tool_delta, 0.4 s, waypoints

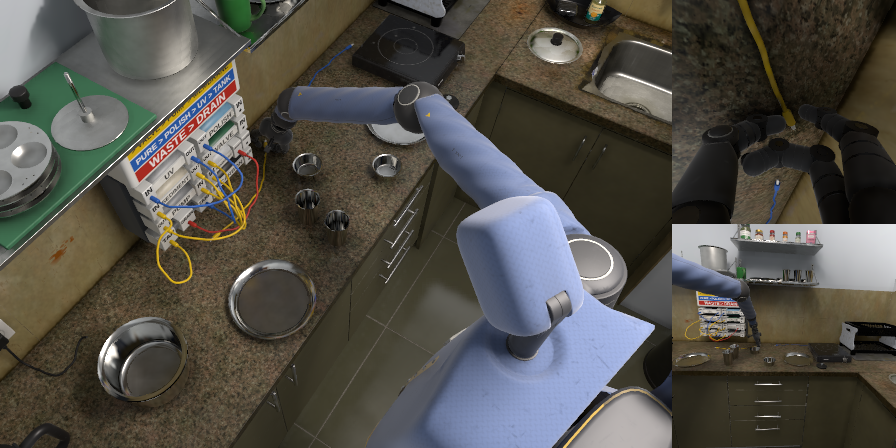R -224 1485 1311, -30 89 35, -85 -42 33, 0, tips 0 -9 169, 15 28 178, -15 -25 119. Base. Camera 1502, 0 83 55, 100 0 0

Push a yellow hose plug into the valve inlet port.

R501500502500500500500t500498496i500501500m500500500 B500500500
